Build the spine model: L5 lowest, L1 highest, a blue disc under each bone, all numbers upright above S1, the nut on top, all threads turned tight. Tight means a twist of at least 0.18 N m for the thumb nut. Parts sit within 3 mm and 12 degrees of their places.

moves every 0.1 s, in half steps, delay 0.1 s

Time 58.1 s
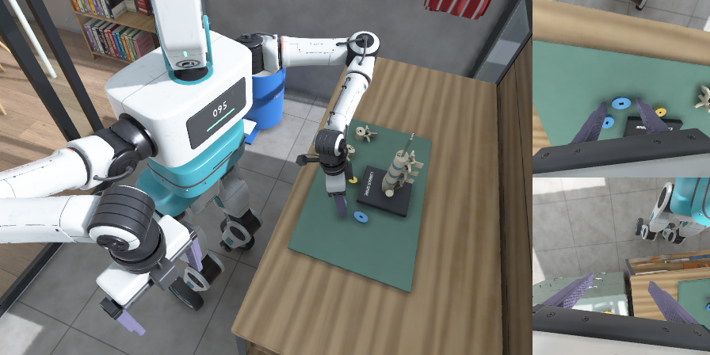C552 R462655304500600500560500580128e389604314 L565719395531595497510500599068e572634464

hold
hold
hold
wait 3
L500474500
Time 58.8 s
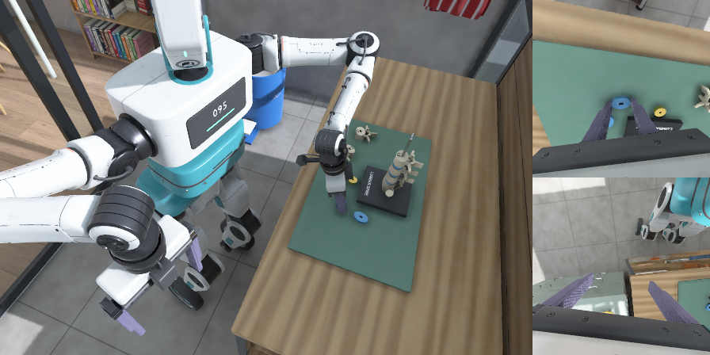C552 R462655304500600500560500580128e389604314 L565719395531595497510500600045e572634464

L502442502500502500500
L511410504500504500500
L519390504500506502500e492448530
L526380506500510502500e489446533
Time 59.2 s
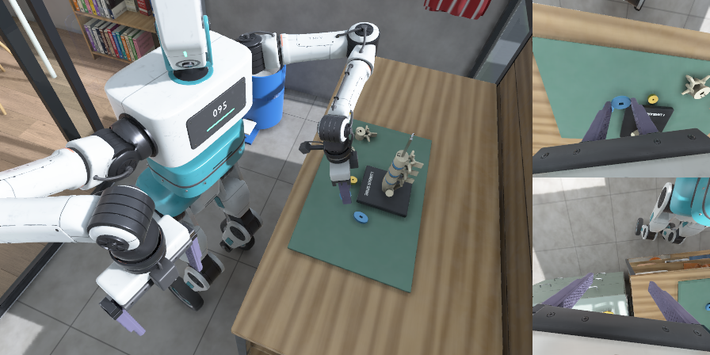C552 R462655304500600500560500580128e389604314 L567704396531595496512501599045e571629467

L528378508502512500500e487448532
L529380510502512500500e486454528
L533380509500512500500e485458524
L539382510500512500500
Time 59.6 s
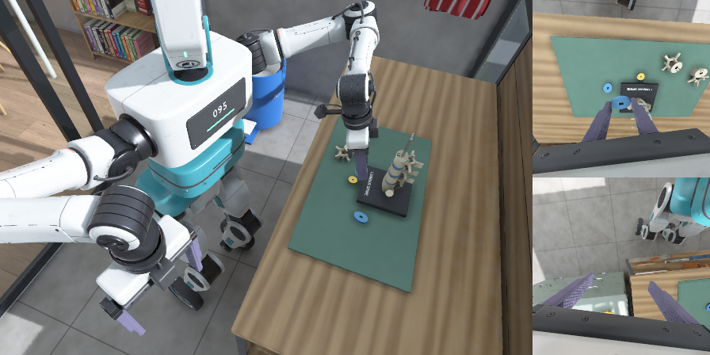C552 R462655304500600500560500580128e389605314 L573678398529595493521500598045e569618475

L546388514502512498500
L562400521502514498500
L578416526500514498500
L584446528500512500500
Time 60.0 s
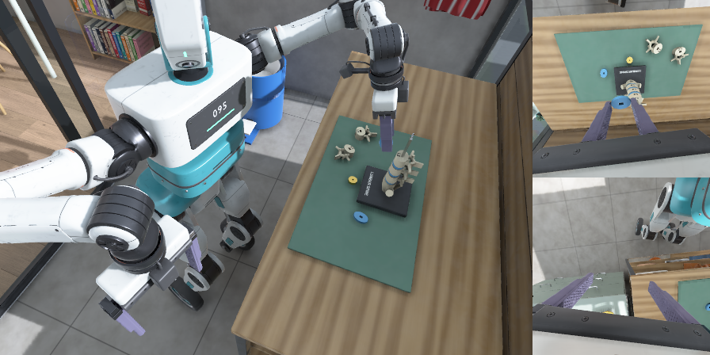C552 R461655303500600500560500580128e389604314 L584654401529595490531500595045e566612479

L580474527500510498500
L562494521e499502513
L540502514500504498500
L520502506
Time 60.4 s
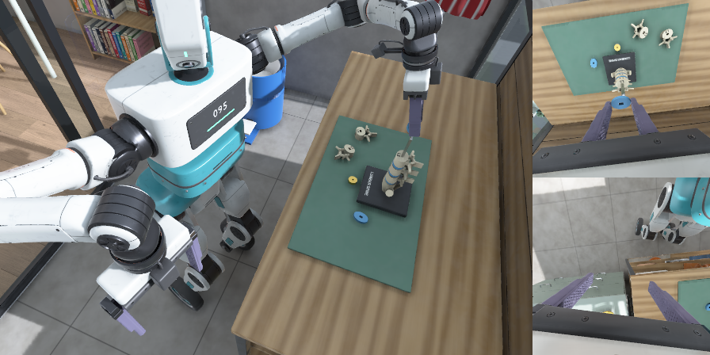C552 R462655304500600500560500580128e389605314 L600649406528595488537501593045e566612482

hold
hold
hold
hold
L498516500500498500507
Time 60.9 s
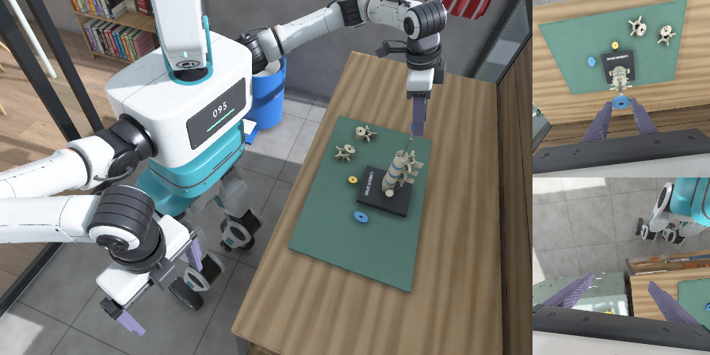C552 R462655304500600500560500580128e389605314 L601649407528595488538500593045e566612483

L498532500
L500534502
L500526500
L500524500
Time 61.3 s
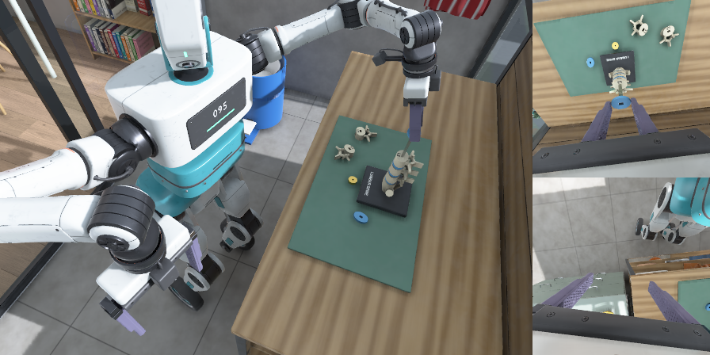C552 R462655304500600500560500580128e389605314 L601655407528595488537500593045e566615484

L500526500
L500534500
L500544500
L500560500
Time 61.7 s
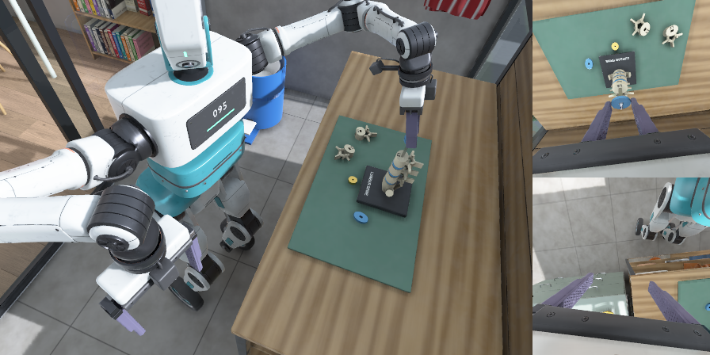C552 R462655304500600500560500580128e389605314 L601662407528595488537500593045e567617485

L500570500e505522511
L500558500
L498536500500500500521
L500516500
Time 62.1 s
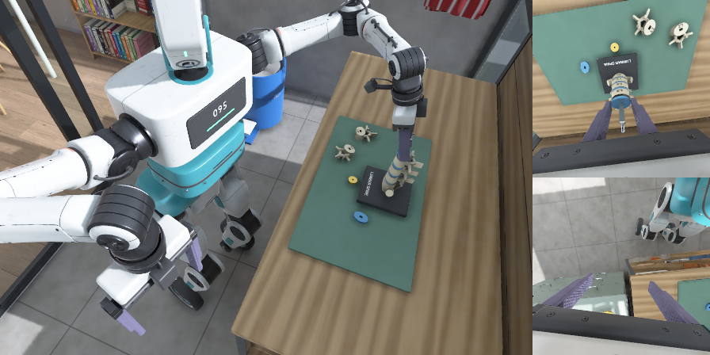C552 R462655304500600500560500580128e389604314 L601674407529595489537500593045e568622487

hold
hold
hold
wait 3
L474486510
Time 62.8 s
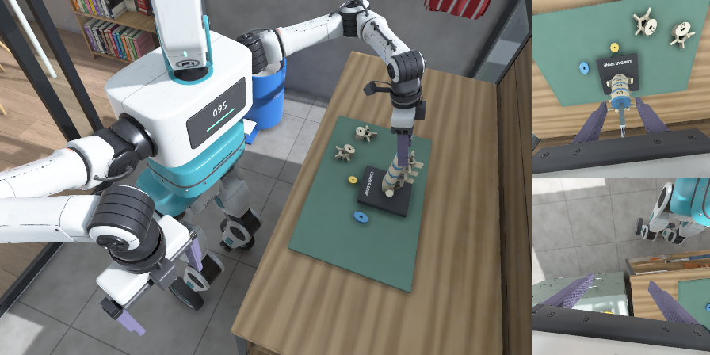C552 R462655304500600500560500580128e389604314 L601676407528595488537500593066e568623488

L450476526
L447488563500494498500
L456514598500488498500
L475540618500484500500
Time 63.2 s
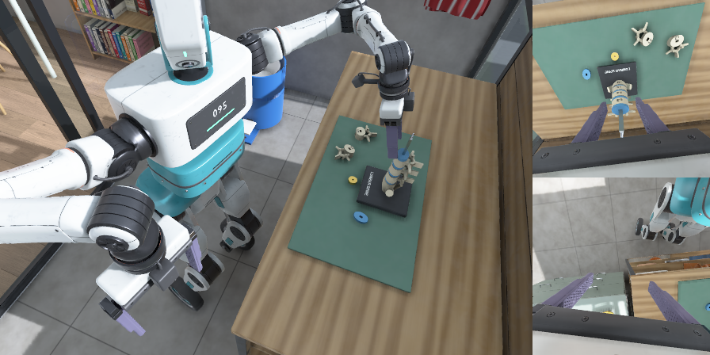C552 R461655303500600500560500580128e389604314 L593673414530595489535500594066e566623495

L493554625500480500500
L501562625502480500500
L503562624502480498500
L503564622502480498500
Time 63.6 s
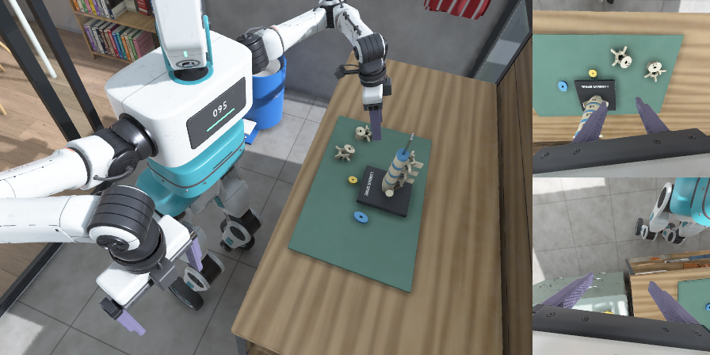C552 R462655304500600500560500580128e389604314 L590683440532594492522500598066e556633518

L502568616500482498500
L502576590500486500500e424538556
L501582559502490500500e448528534
L503568530
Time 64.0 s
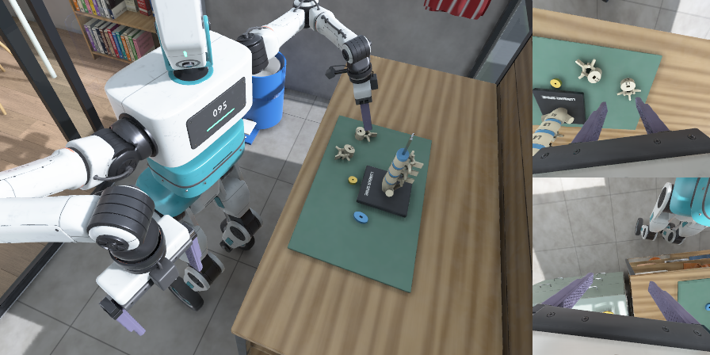C552 R461655304500600500560500580128e389605314 L591698464534594496509501600066e538643535

L501546512
L499524504
hold
hold
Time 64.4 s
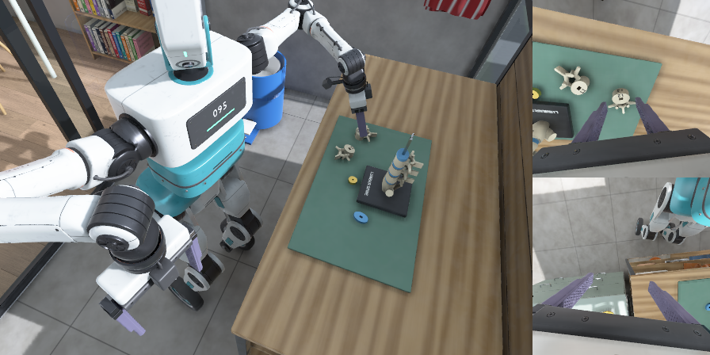C552 R462655304500600500560500580128e389604314 L591709468534594498507500600066e535645537

hold
L500520500
L502538500
L500540500
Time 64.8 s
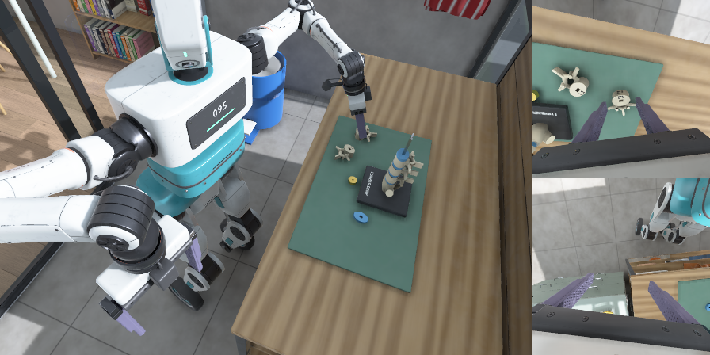C552 R462655304500600500560500580128e389604314 L591712468534594498507500600066e535645537

L500532500
L500518500
L500506500
hold
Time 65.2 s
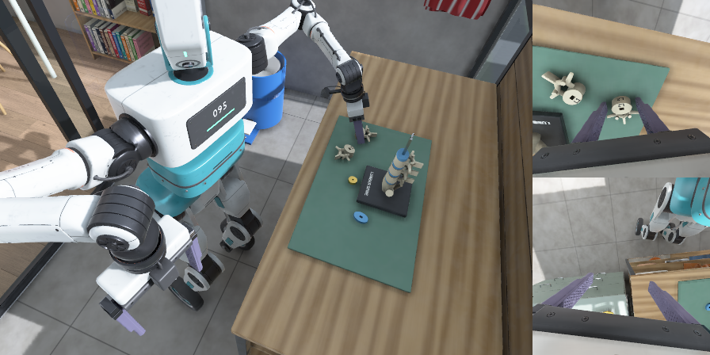C552 R462655304500600500560500580128e389604314 L591718468535594498507500600066e535645537

L500500500
L500500500500500500472
hold
hold
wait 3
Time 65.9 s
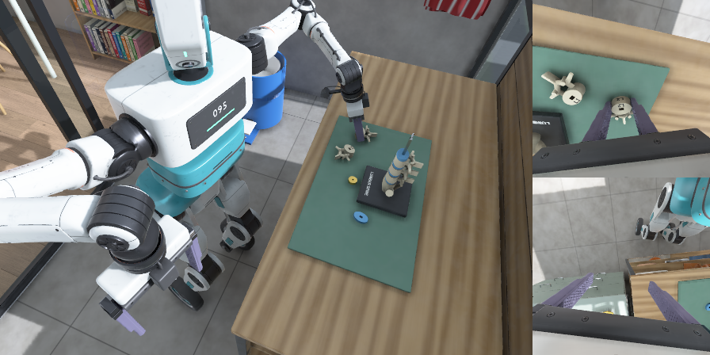C552 R462655304500600500560500580128e389604314 L591718468535594498507500600044e535645537

hold
L500500500500500500494
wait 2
L501468496
L502434489
L506404470500506502500
L509386451500510502500
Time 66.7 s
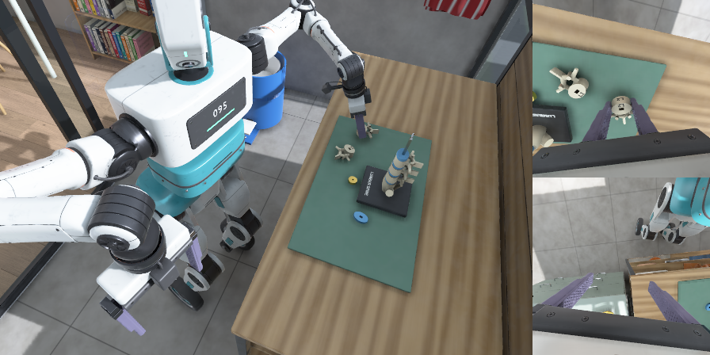C552 R462655304500600500560500580128e389604314 L591711467535594497507500600044e536644536

L512380436500512502500
L512382428500512502500
L514382425500512502500
L514384425500514500500e556442432
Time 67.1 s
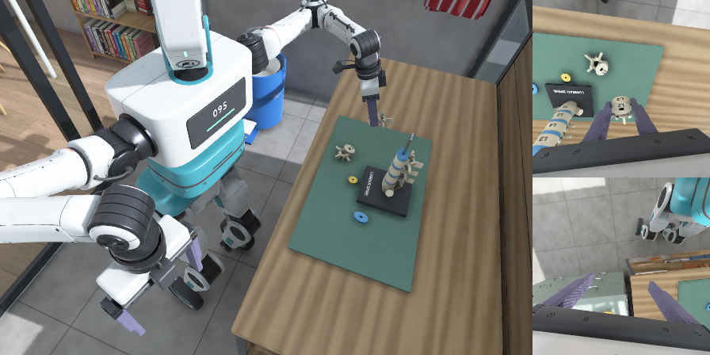C552 R462655304500600500560500580128e389604314 L594686454533594495516500599044e548638527

L515388423500514500500e549432425
L516392416500514500500
L515404404500514502500
L517422394500514502500
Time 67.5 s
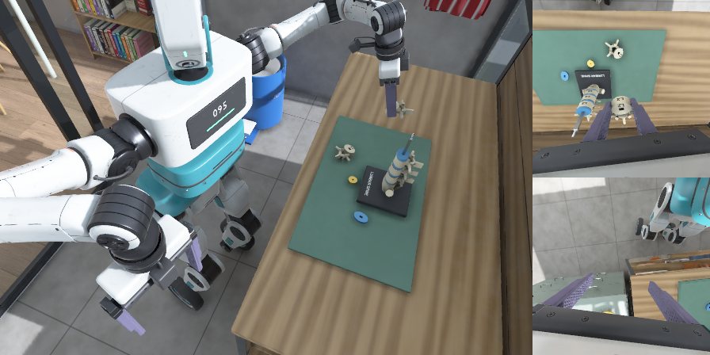C552 R462655304500600500560500580128e389604314 L597661437531595492526500597044e559625510

L516448390500514500500
L514474396500512498500
L511492420498508498500e508478437
L507502449
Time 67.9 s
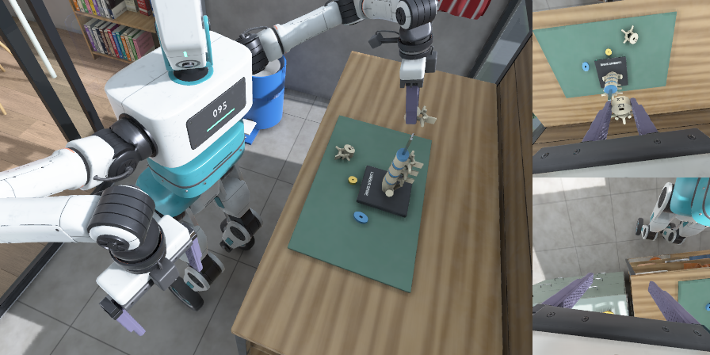C552 R462655303500600500560500580128e389604314 L599649414528595490536499593044e565614488

L503502477
hold
hold
hold
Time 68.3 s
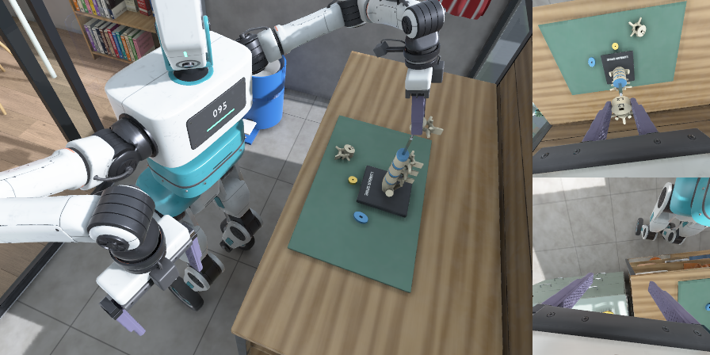C552 R462655304500600500560500580128e389604314 L600649407529595489537500593044e566613483

hold
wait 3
L502516502500502500507
L502530502
L500532502
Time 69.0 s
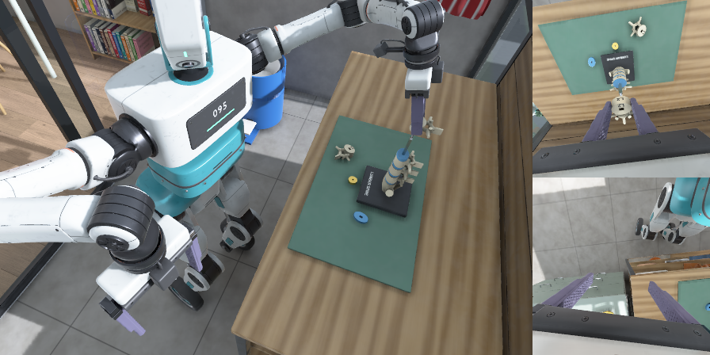C552 R461655303500600500560500580128e389604314 L600650407529595488537500593044e566613483

L500526500
L500522498
L498524500
L500530500
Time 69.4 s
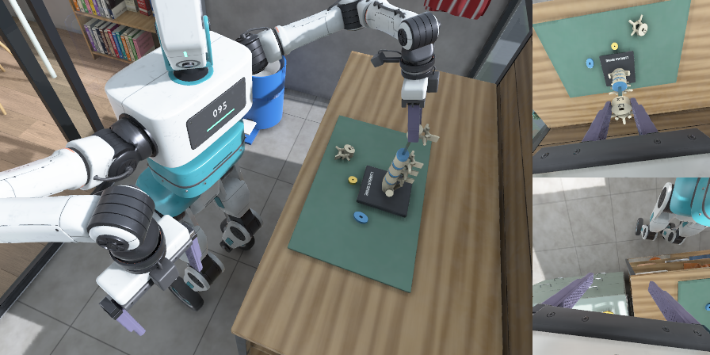C552 R462655304500600500560500580128e389604314 L601656407529595488538500593044e567616485

L500538500
L500552500
L500562500e503518512
L500552500
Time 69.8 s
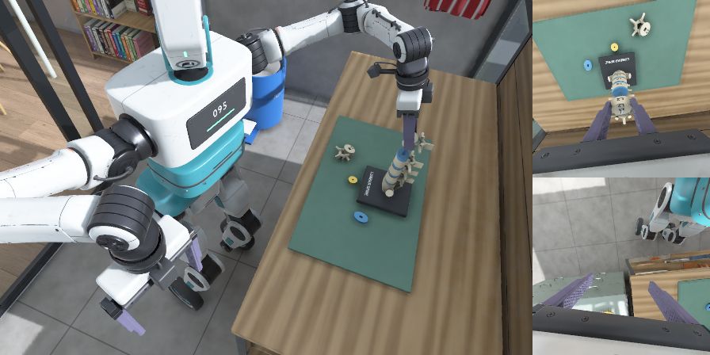C552 R462655304500600500560500580128e389604314 L600665407529595488538500593044e568620486

L500532500500500500521
L500514500
L500504500
hold
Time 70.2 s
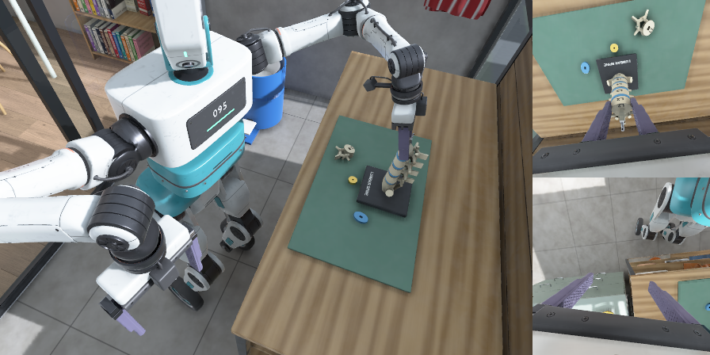C552 R462655304500600500560500580128e389604314 L600673407529595488538500593044e568622488

hold
hold
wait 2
L476488510
L450480515500494500500
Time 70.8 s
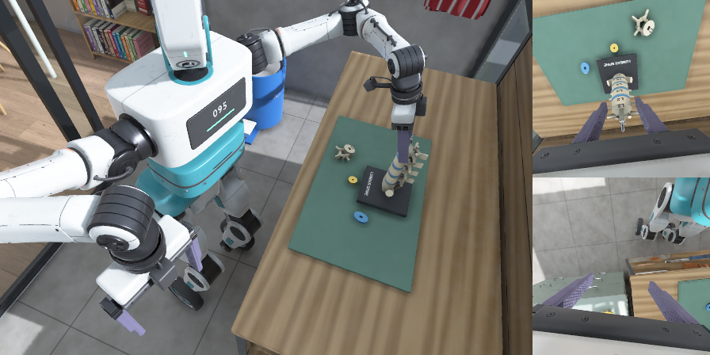C552 R462655304500600500560500580128e389604314 L600673407529595488538500593065e568622488

L436498500500468500500
L437532473500442502500
L452562449500424502500e513490405
L468576440500416500500e511500383
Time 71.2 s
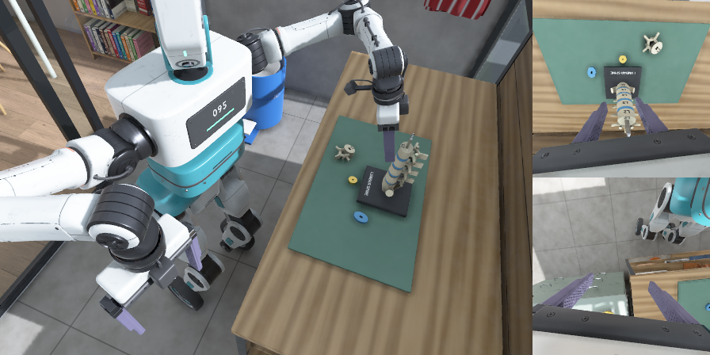C552 R461655304500600500560500580128e389604314 L588673407530595495516500599065e568620484

L473582436500414500500e505514376
L471586437500414500500e497528376
L472592439498418500500e491542387
L475600444498428498500e487552405
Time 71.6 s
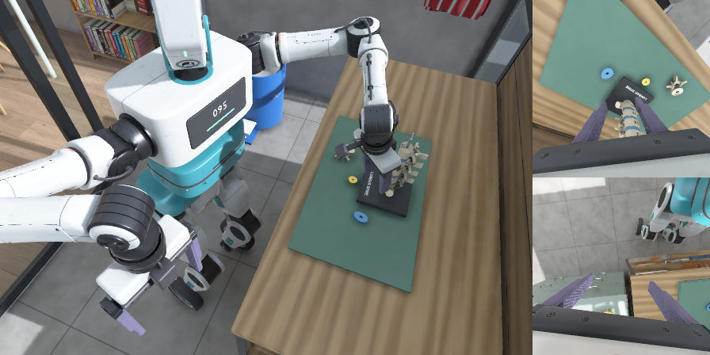C552 R462655304500600500560500580128e389604314 L582691393527595515454499589065e569623458

L485602460498452498500e489556435
L493596479498474500500e494552462
L498572492e498538484
L500548498498498498500e500520498
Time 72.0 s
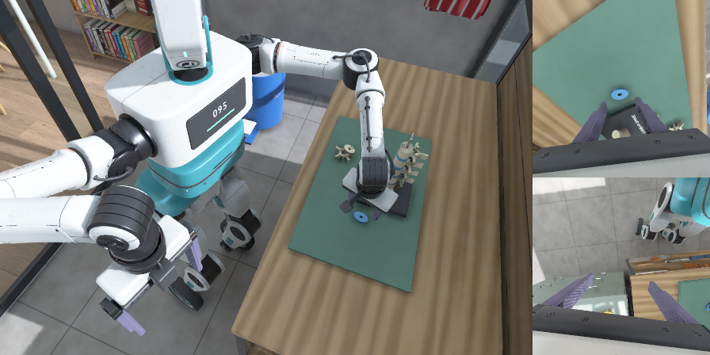C552 R462655303500600500560500580128e389604314 L578712384520595525424499565065e566634442

L500524500e501506504
L500506500e501502504
hold
hold
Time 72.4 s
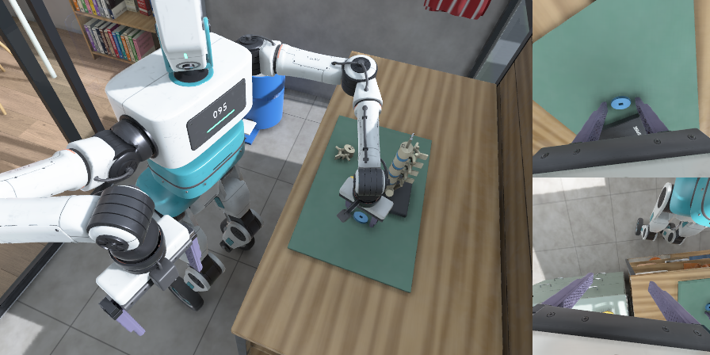C552 R462655303500600500560500580128e389605315 L578719384520595524423500564065e566637441

hold
hold
L500500500500500500473
hold
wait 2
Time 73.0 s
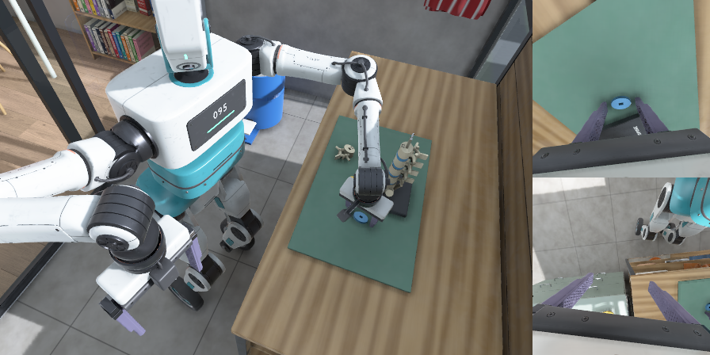C552 R462655304500600500560500580128e389605315 L578719384520595524423500564065e566637441

hold
hold
hold
hold
L500468500500502500500
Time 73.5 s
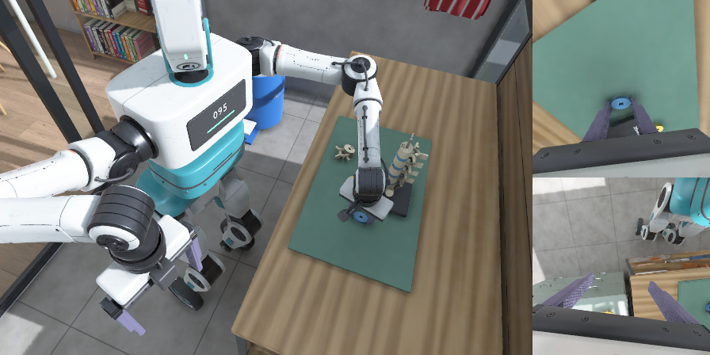C552 R462655304500600500560500580128e389605315 L578719384520595524423500564045e566637441

L502430502500508500500
L510394506500526500500
L517372513500542502500e501430541
L520362514500554502500
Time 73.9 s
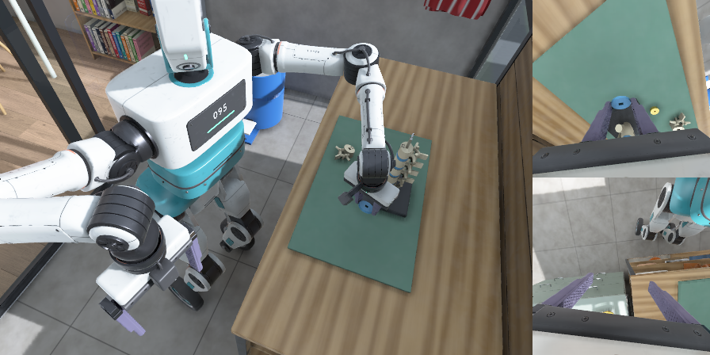C552 R462655303500600500560500580128e389605315 L579702385523595520433501574045e567631445

L520360516502562500500
L522362518502564500500
L527366521502566500500e492448557
L538374534500570500500e493458569
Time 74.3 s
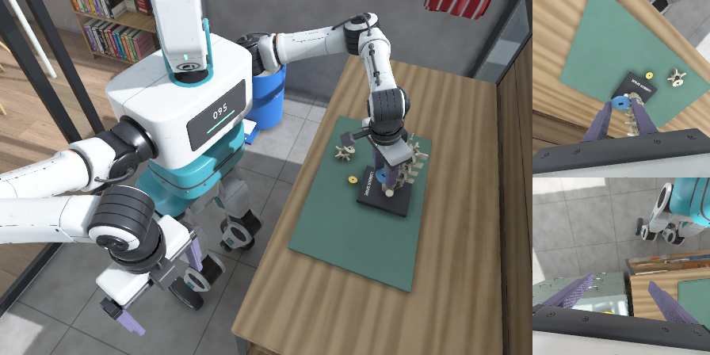C552 R462655304500600500560500580128e389605315 L584671389529595508473500596045e566617456

L548388549500572500500e495474579
L560422564502566500500
L562456568502556500500
L552484556502540500500
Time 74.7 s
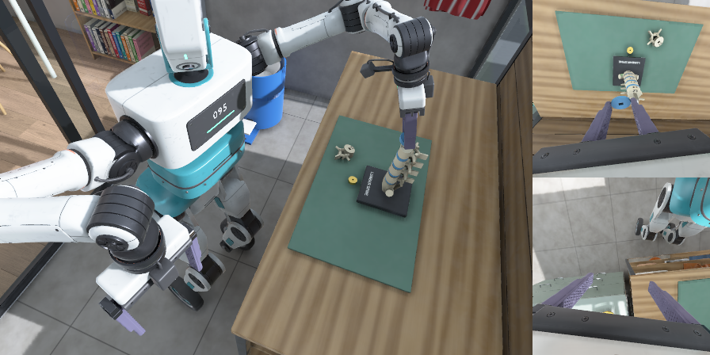C552 R461655304500600500560500580128e389605315 L595650400530595493523500597045e566611473

L535500537502522500500
L517504519502510498500
hold
hold
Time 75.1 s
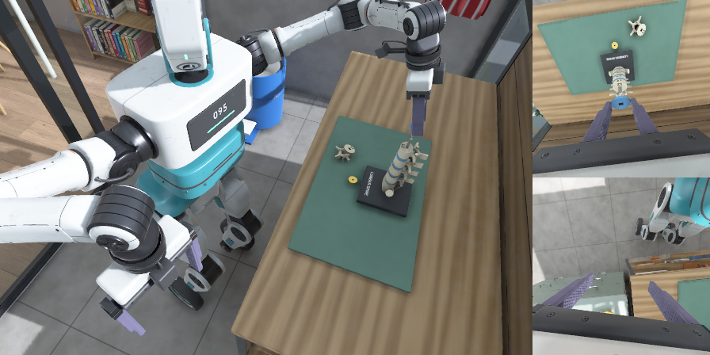C552 R462655304500600500560500580128e389605315 L601650407529595488538500593045e566615482

hold
L500516498500500502507
L500530498
L500534500
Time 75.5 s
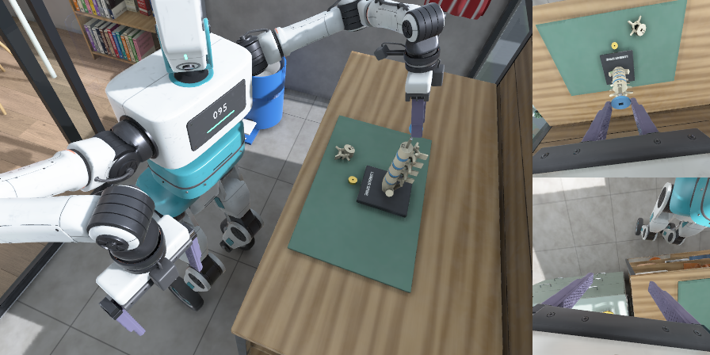C552 R461655304500600500560500580128e389605315 L601652407528595489538500593045e566615482

L500528500
L500524500
L500524500
L500532500e500508510
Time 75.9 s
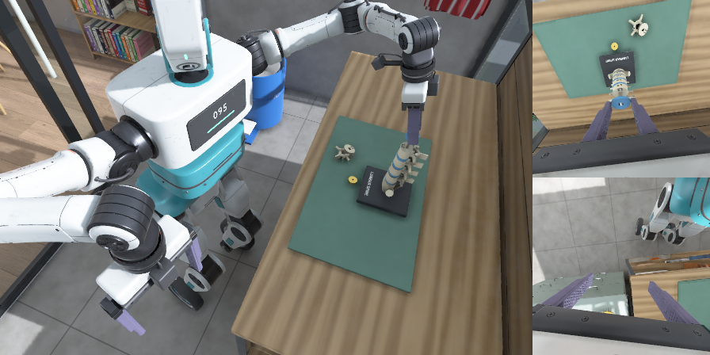C552 R462655304500600500560500580128e389605315 L601658407528595489538500593045e567618484

L500542500e501510512
L500538500
L500530500500500500521
L500516500
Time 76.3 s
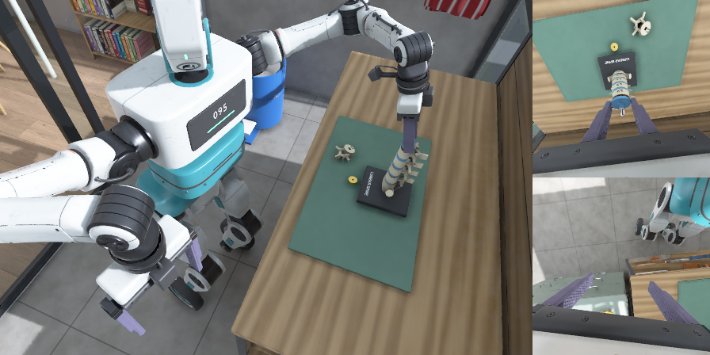C552 R462655304500600500560500580128e389605315 L601666407528595489538500593045e567620485

hold
hold
hold
hold
